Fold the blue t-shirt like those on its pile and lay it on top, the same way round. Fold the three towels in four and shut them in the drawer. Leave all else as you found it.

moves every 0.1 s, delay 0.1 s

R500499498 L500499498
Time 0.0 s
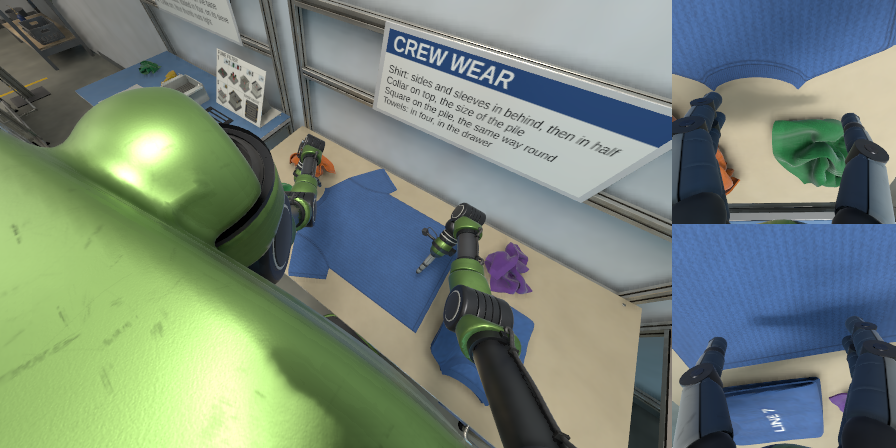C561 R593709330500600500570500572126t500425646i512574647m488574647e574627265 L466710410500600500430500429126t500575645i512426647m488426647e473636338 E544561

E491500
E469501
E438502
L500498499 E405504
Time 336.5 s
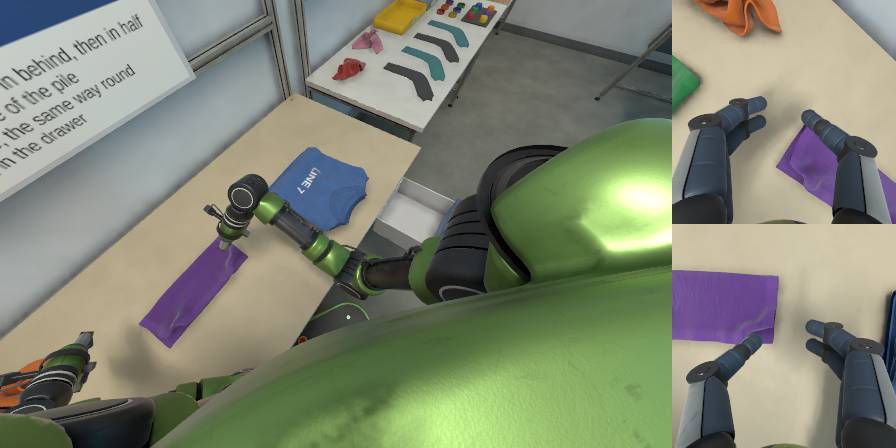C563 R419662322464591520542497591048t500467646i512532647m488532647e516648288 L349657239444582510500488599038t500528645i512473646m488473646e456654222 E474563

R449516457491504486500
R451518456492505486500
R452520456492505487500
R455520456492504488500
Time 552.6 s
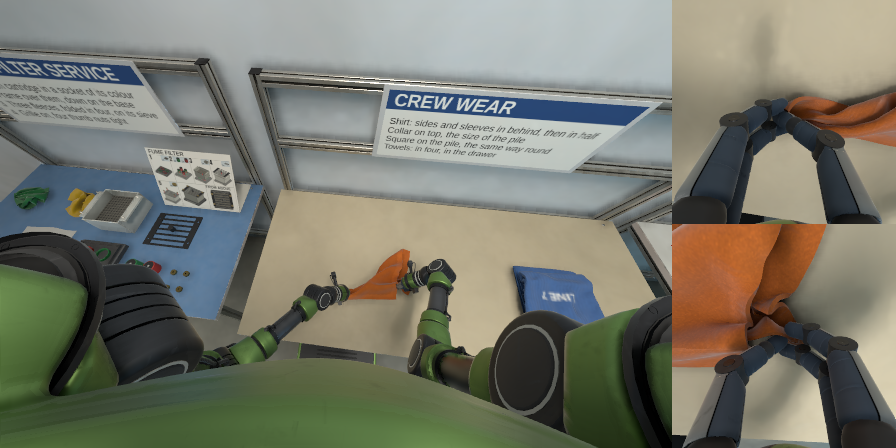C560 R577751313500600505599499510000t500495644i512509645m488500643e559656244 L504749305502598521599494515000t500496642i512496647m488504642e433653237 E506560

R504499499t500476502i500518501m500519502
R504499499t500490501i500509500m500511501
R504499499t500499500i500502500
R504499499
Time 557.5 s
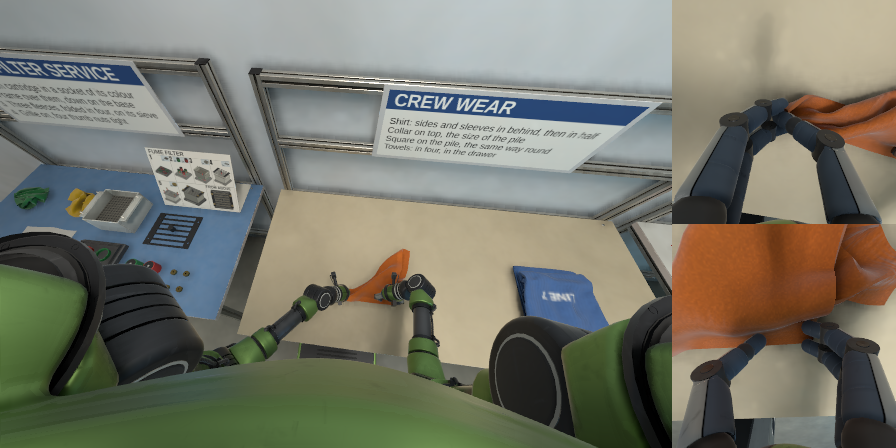C560 R556751300500600500600500493039t500471645i512527647m488527646e552654225 L504749305502598521599494515000t500496642i512496647m488504642e433653237 E506560

R500502500
R500502500
R500502499
R500502499
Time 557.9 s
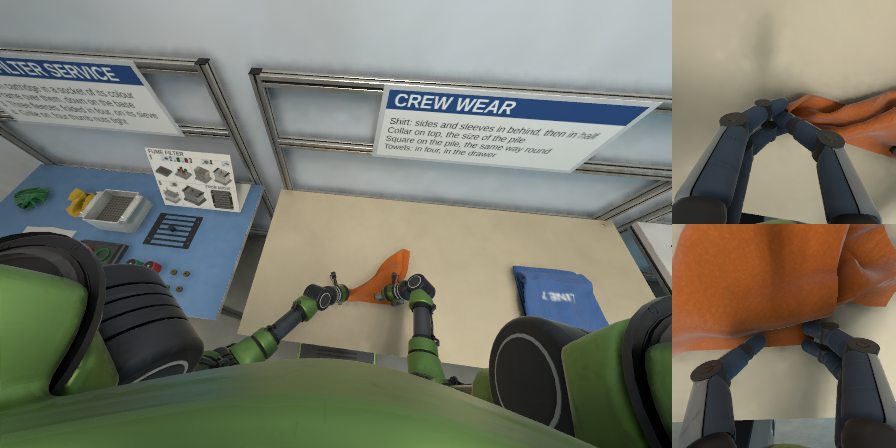C560 R556751300500600500600500493039t500471645i512527647m488527646e553654226 L504749305502598521599494515000t500496642i512496647m488504642e433653237 E506560

R499502499
Rt500501500
hold
R500501499
hold
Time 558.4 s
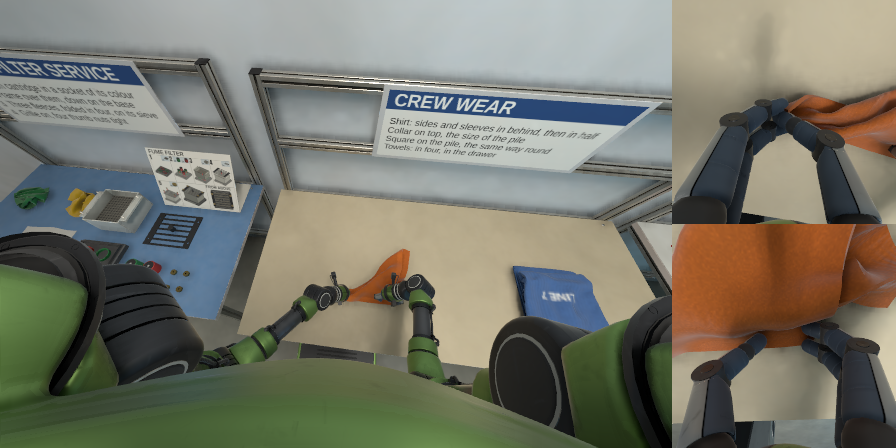C560 R556752300500600500600500493038t500472645i512527646m488527646e553654226 L504749305502598521599494515000t500496642i512496647m488504642e433654237 E506560

hold
Rt500505500i500495500m500495500
R500502500
Rt500505500
Rt500505500i500495500m500495500
Rt500505500
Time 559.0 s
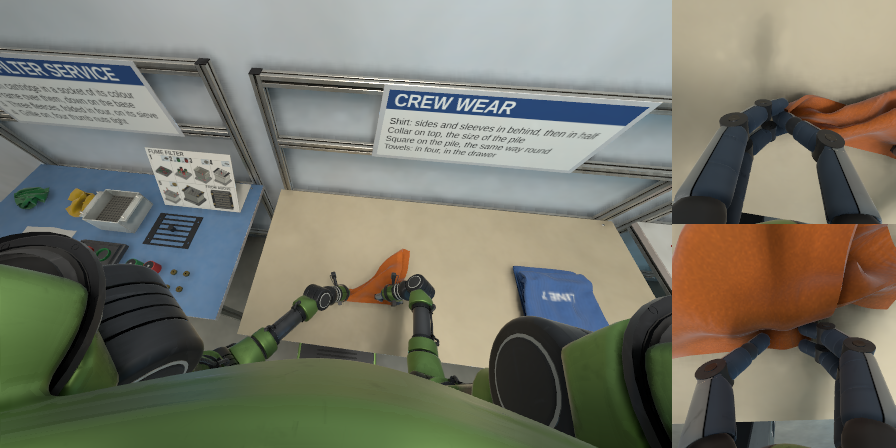C560 R556752300500600500600500493030t500476645i512523646m488523646e553655226 L504749305502598521599494515000t500496642i512496647m488504642e433654237 E506560

Rt500505500i500496500m500495500
R500502499t500505500i500496500m500495500
Rt500505500i500496500
Rt500505500i500496500m500496500
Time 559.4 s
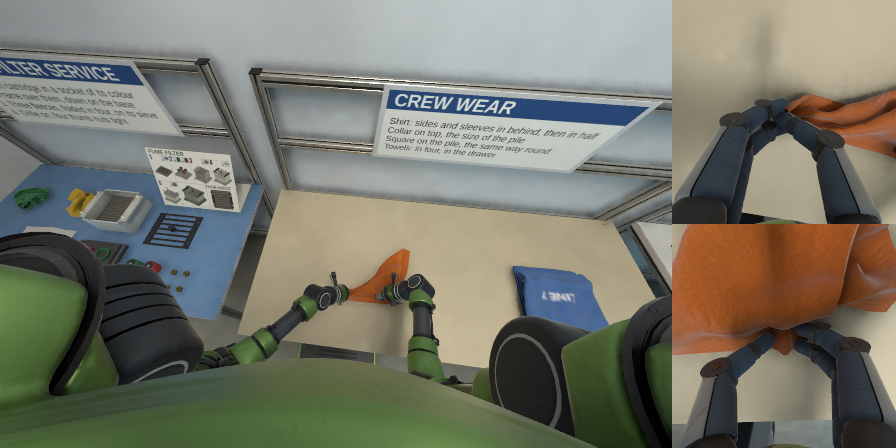C560 R556752300500600500600500493020t500481645i512519646m488518646e553655226 L504749305502598521599494515000t500496642i512496647m488504642e433654237 E506560

Rt500505500i500496500m500496500
Rt500505500i500496500m500496500
Rt500505500i500496500m500496500
Rt500505500i500496500m500496500
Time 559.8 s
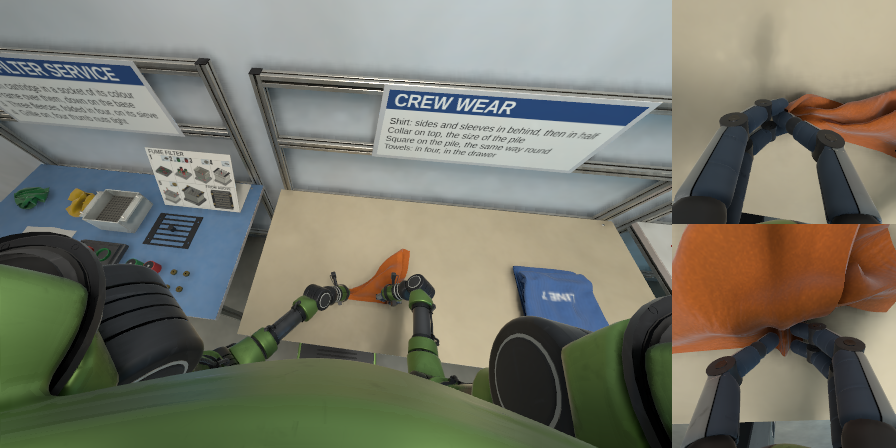C560 R556752300500600500600500493010t500486645i512515646m488513646e553655226 L504749305502598521599494515000t500496642i512496647m488504642e433654237 E506560

Rt500505500i500496500m500496500
R500503499t500505500i500496501m500496501
Rt500500499i500496500m500496500
R500502499t500500499i500495500m500495500
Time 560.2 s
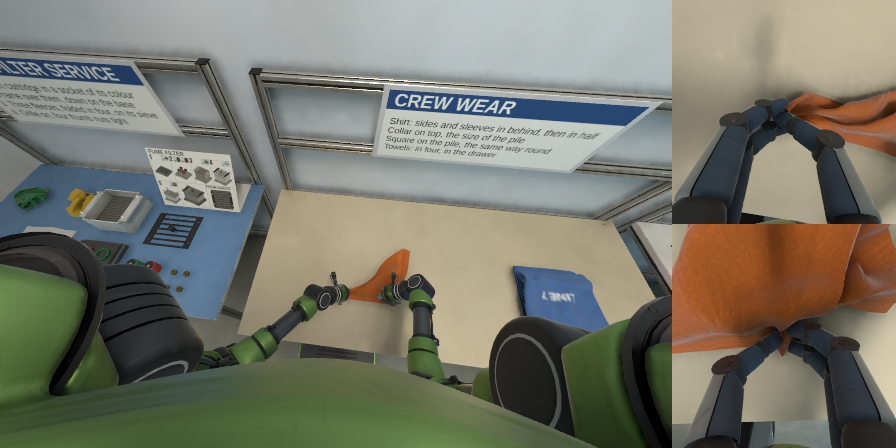C560 R556752300500600500600500493003t500490646i512511646m488510647e553655226 L504749305502598521599494515000t500496642i512496647m488504642e433654237 E506560

Ri500495500m500494500
Ri500495500m500494500
R500502498t500501500i500495500m500493499
Rt500501500i500494500m500498499
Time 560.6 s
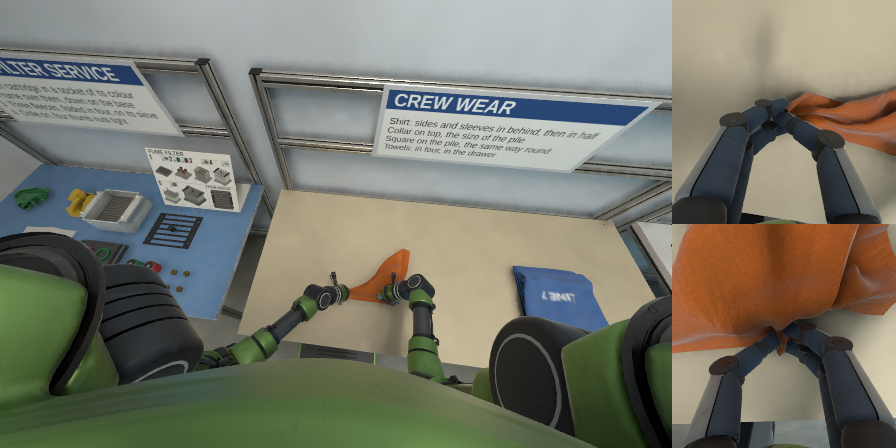C560 R556752300500600500600500493001t500487646i512506647m488505648e553655226 L504749305502598521599494515000t500496642i512496647m488504642e433654237 E506560

Ri500494500
Rt500514494i500490495m500488495
Rt500526486i500481489m500478489
Rt500535477i500473483m500471483
Ri500474483
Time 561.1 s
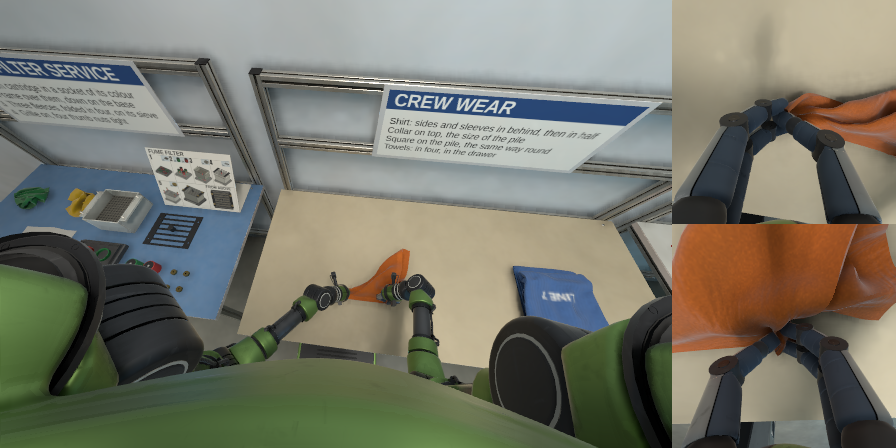C560 R556752300500600500600500493000t500488646i512504647m488504647e553655226 L504749305502598521599494515000t500496642i512496647m488504642e433654237 E506560

hold
Ri500475484
hold
R500502499
hold
hold
hold
hold
R500503499
hold
R500502499
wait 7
R500499499 L500496500
R500494499 L500492500
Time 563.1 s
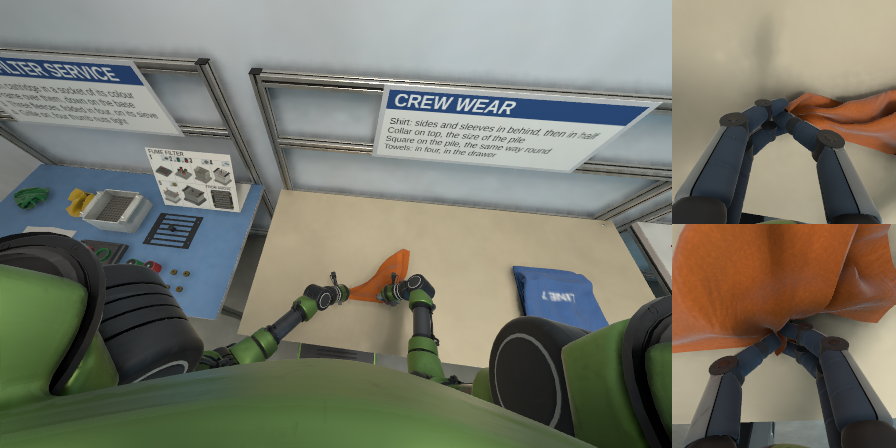C560 R556752300500600500600500493000t500489645i512503646m488502646e553655226 L504749305502598521599494515000t500496642i512496647m488504642e433654237 E506560

R500487500501500499500 L500485501
R501479501 L500478502
R501470502503500499500 L500470504501500500500
R502464503504499500500 L500464506503500500500
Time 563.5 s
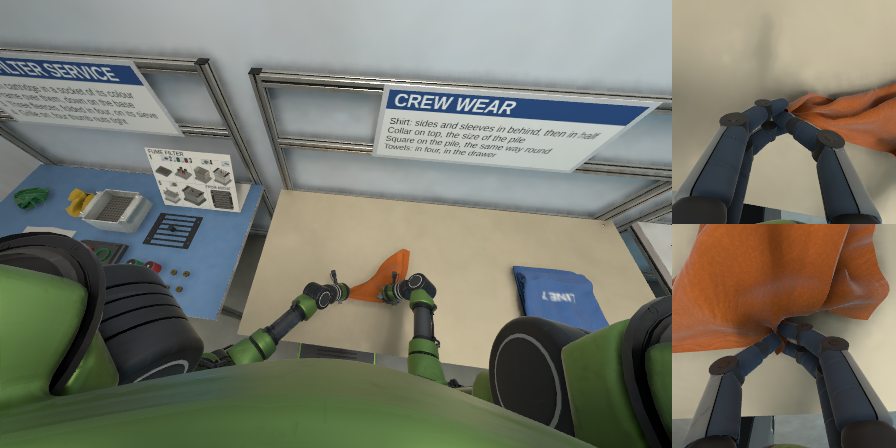C560 R556747300501600501600499493000t500489645i512503646m488502646e552654224 L504744306502598521599494515000t500496642i512496647m488504642e432653235 E506560

R502459505506499500500 L500461509504499500500
R503457508507498499500 L500459512505499499500
R503457511509498499500 L500458515505499499500
R504457514509498498500 L500458516506499499500
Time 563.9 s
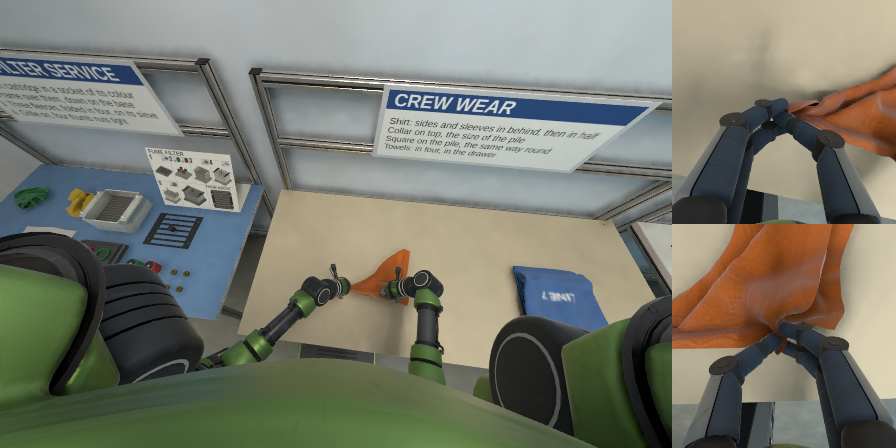C560 R557734302501600508600499494000t500489645i512503646m488502646e550653219 L504731309503597525598493516000t500496642i512496647m488504642e430652233 E506560

R504458516510498499500 L500458518506499500500
R504458518510498499500 L500458518506499500500
R504459518510498499500 L500458518506500499500
R504459518510498498500 L500458518506500499500
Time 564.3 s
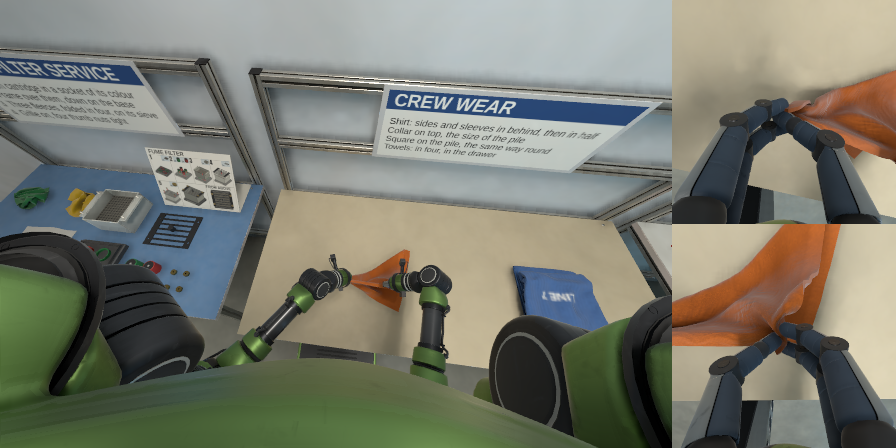C560 R558720308502598519600499497000t500489645i512503646m488502646e549652216 L504717315503595531598491516000t500496642i512496647m488504642e429652231 E506560

R504458517510498498500 L500459518507499499500
R504458517510497498500 L500459518507499499500
R503458518510497498500 L500459518507499499500
R503459519510497497500 L499458519507499499500
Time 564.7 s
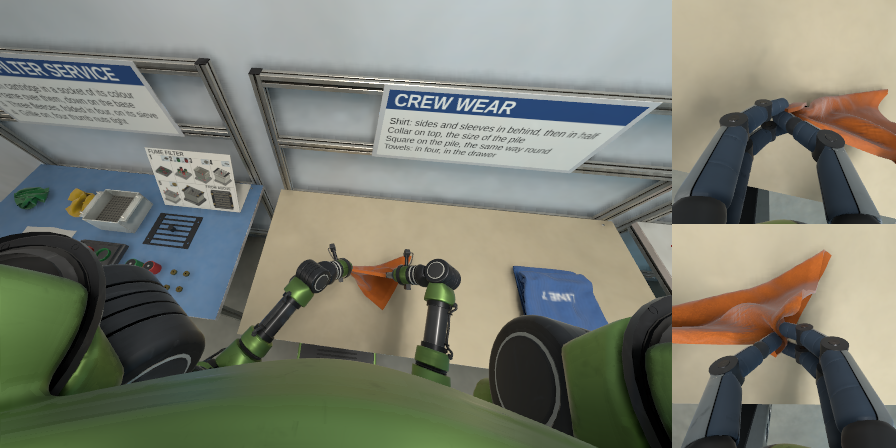C560 R560706314503595530600497499000t500489645i512503646m488502646e549652215 L504703322505592538598488516000t500496642i512496647m488504642e430652231 E506560

R503459519510497497500 L499458519507499499500
R504459519510497497500 L500459519507498499500
R504459519510497498500 L500459518507498499500
R504459518510497497500 L500459518508499500500
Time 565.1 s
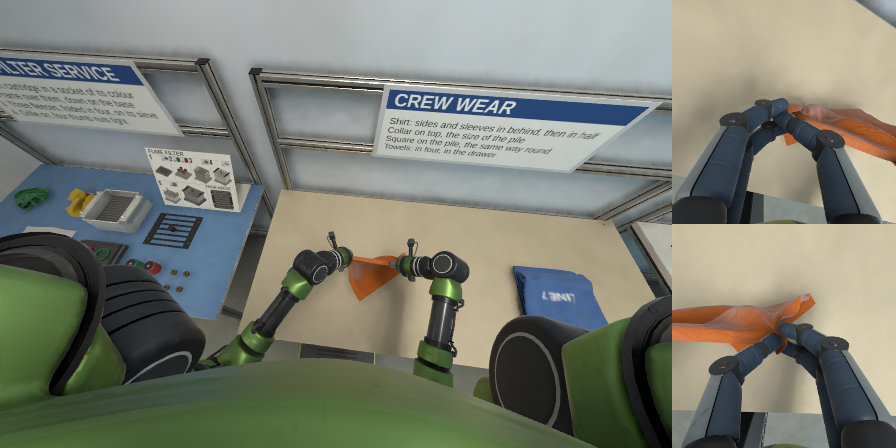C560 R560693321505591541600494502000t500489645i512503646m488502646e549652217 L505690328505589545598486517000t500496642i512496647m488504642e432652232 E506560

R503458518510497497500 L499458517508499500500
R503458517510497497500 L499458516508499500500
R503459516509497497500 L498458515507499499500
R503461515509498497500 L499460514507500499500
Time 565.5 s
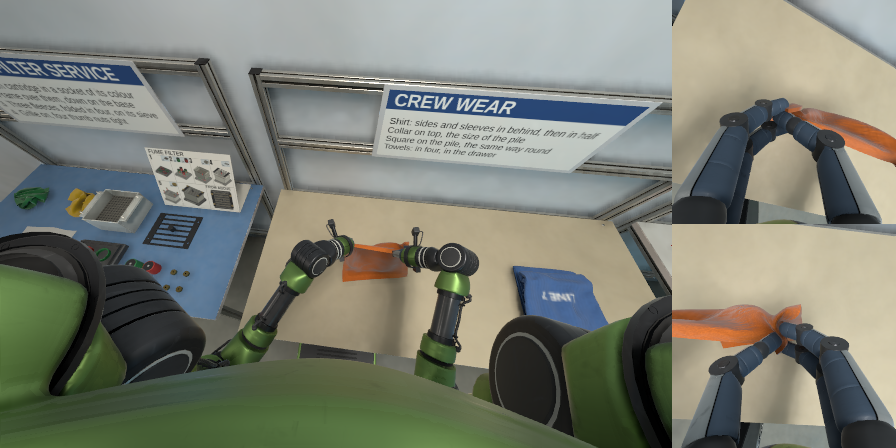C560 R561679327505586551599491505000t500489645i512503646m488501646e551653220 L505676334506585553597483516000t500496642i512496647m488504642e434653234 E506560

R502465513508498498500 L499464512506500500500
R502470510507499498500 L499470509506500500500
R502477508505499498500 L499477507
R502484505 L498484504503500500500
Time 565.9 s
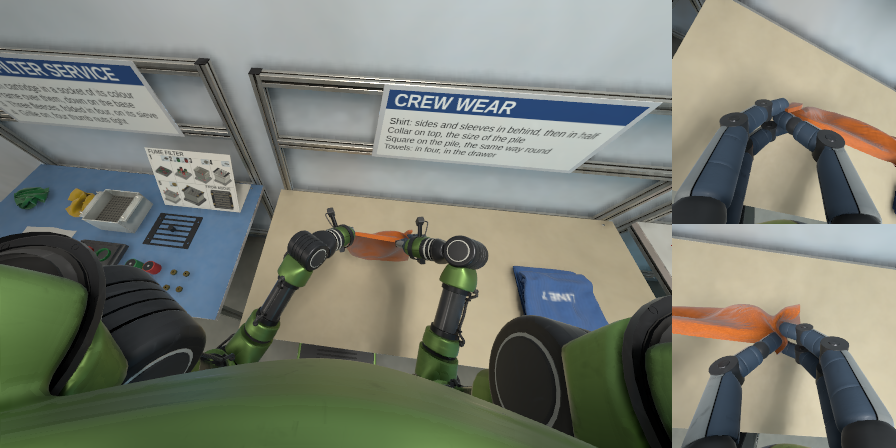C560 R562668332506581558599488506000t500489645i512503646m488501646e552654224 L505664338507581558597481515000t500496642i512496647m488504642e437654238 E506560

R502491503502500499500 L498491502
hold
L499498500501500501500
R501499499
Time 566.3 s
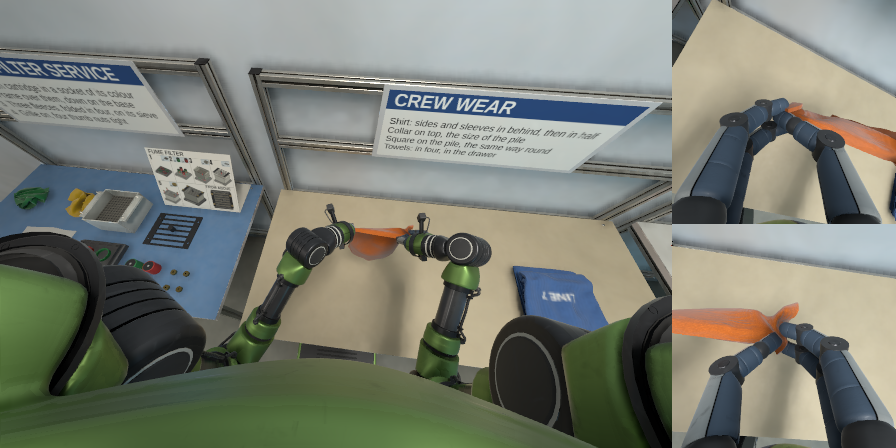C560 R562664333506580560599487506000t500489645i512503646m488501646e552655226 L505661339507580559597481515000t500496642i512496647m488504642e438654239 E506560

hold
hold
hold
hold
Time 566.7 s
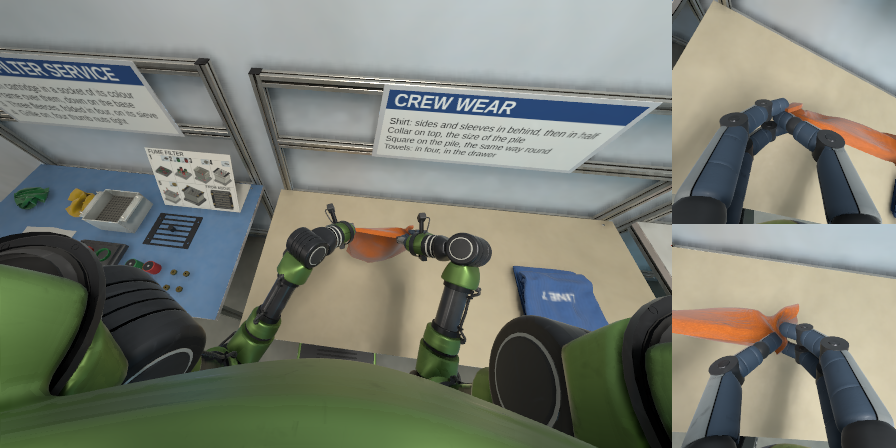C560 R562664333506580560599487506000t500489645i512503646m488501646e552655226 L505661339507580560597481515000t500496642i512496647m488504642e438655239 E506560

hold
hold
hold
hold
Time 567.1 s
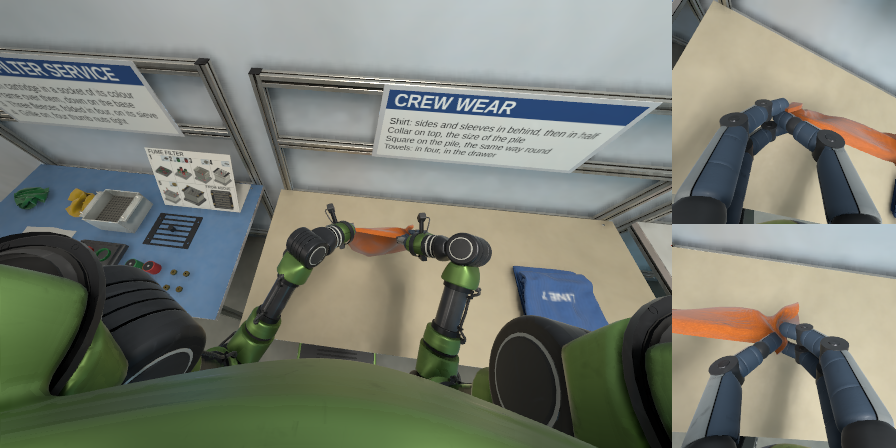C560 R562664333506580560599487506000t500489645i512503646m488501646e552655226 L505661339507580560597481515000t500496642i512496647m488504642e438655239 E506560

hold
hold
hold
hold
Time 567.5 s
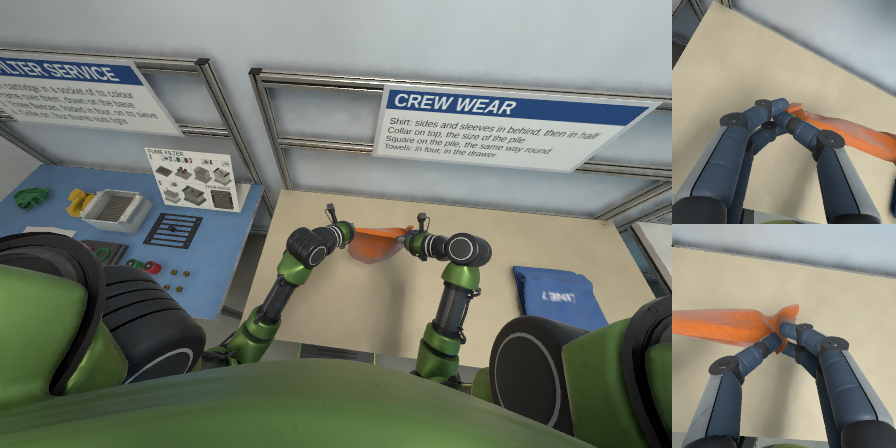C560 R562664333506580560599487506000t500489645i512503646m488501646e552655226 L505661339507580560597481515000t500496642i512496647m488504642e438655239 E506560

hold
hold
hold
hold
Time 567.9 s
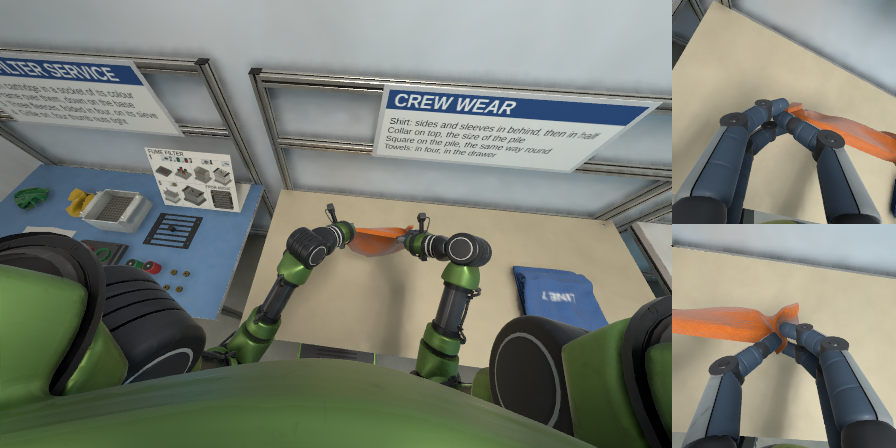C560 R562664333506580560599487506000t500489645i512503646m488501646e552655226 L505661339507580560597481515000t500496642i512496647m488504642e438655239 E506560

hold
hold
hold
hold
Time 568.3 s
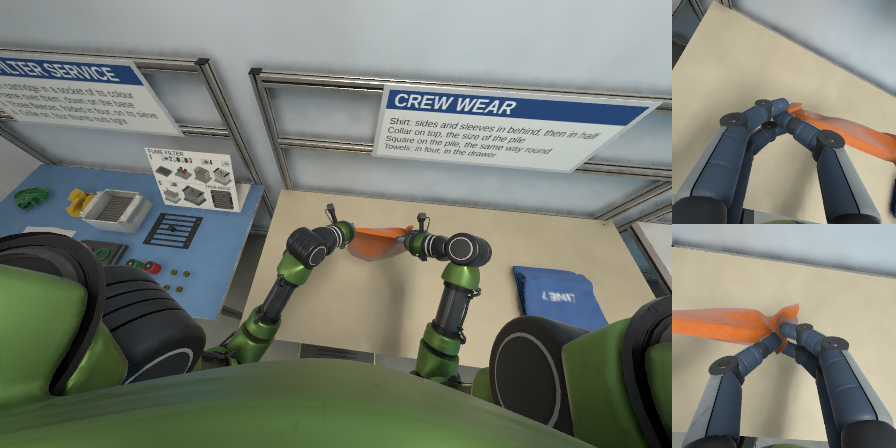C560 R562664333506580560599487506000t500489645i512503646m488501646e552655226 L505661339507580560597481515000t500496642i512496647m488504642e438655239 E506560

hold
hold
hold
hold
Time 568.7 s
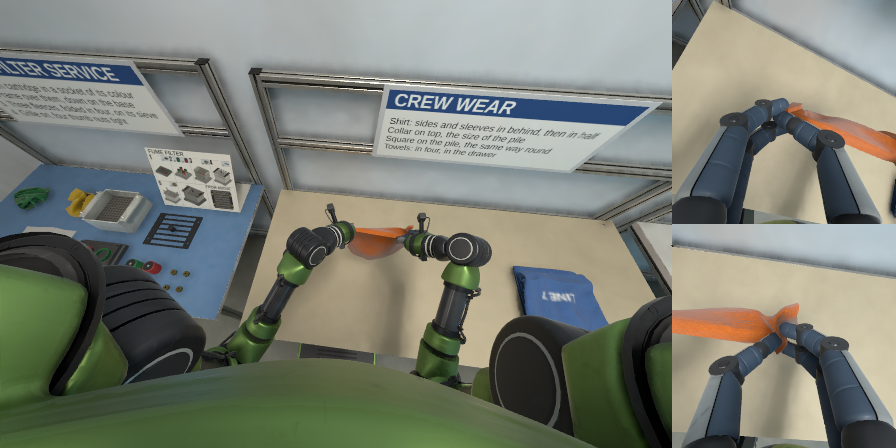C560 R562664333506580560599487506000t500489645i512503646m488501646e552655226 L505661339507580560597481515000t500496642i512496647m488504642e438655239 E506560

hold
hold
hold
hold
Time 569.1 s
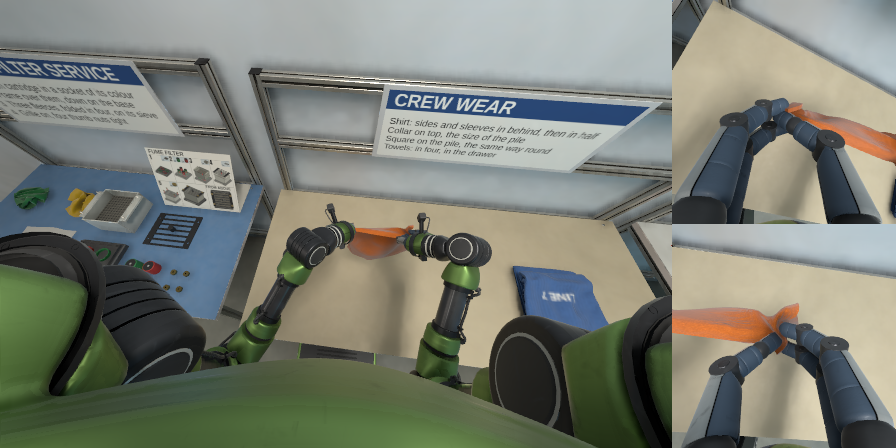C560 R562664333506580560599487506000t500489645i512503646m488501646e552655226 L505661339507580560597481515000t500496642i512496647m488504642e438655239 E506560

hold
hold
hold
hold
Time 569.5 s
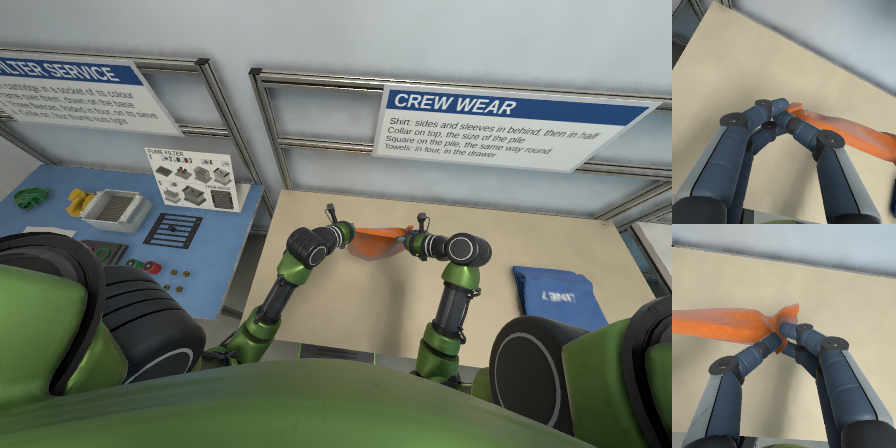C560 R562664333506580560599487506000t500489645i512503646m488501646e552655226 L505661339507580560597481515000t500496642i512496647m488504642e438655239 E506560

hold
hold
hold
hold
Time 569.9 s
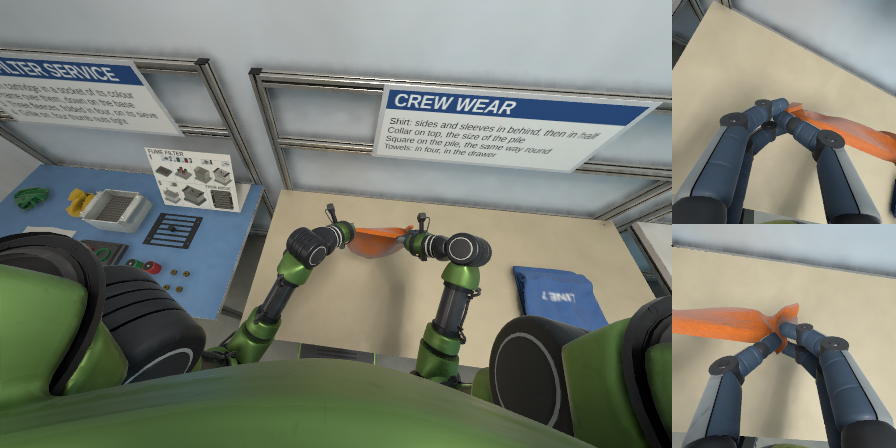C560 R562664333506580560599487506000t500489645i512503646m488501646e552655226 L505661339507580560597481515000t500496642i512496647m488504642e438655239 E506560

hold
hold
hold
hold
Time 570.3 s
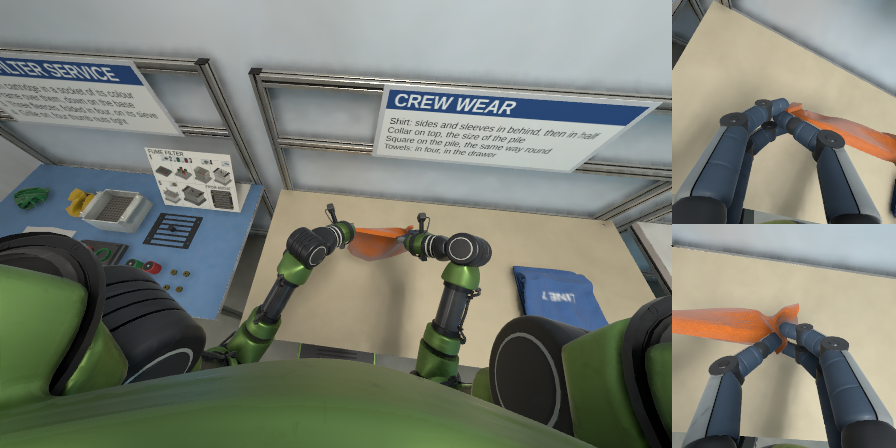C560 R562664333506580560599487506000t500489645i512503646m488501646e552655226 L505661339507580560597481515000t500496642i512496647m488504642e438655239 E506560

hold
hold
hold
R501503501 L499503501
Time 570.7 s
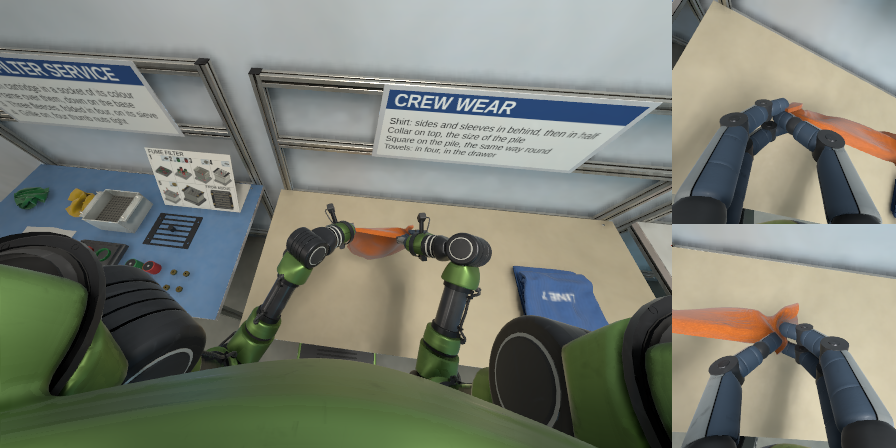C560 R562664333506580560599487506000t500489645i512503646m488501646e552655226 L505661339507580560597481515000t500496642i512496647m488504642e438655239 E506560

R501507503500501500500 L500506503
R500511507500502501500 L502510507500501501500
R499515511499503502500 L503514510499501502500
R499519517499504503500 L504518516499502502500
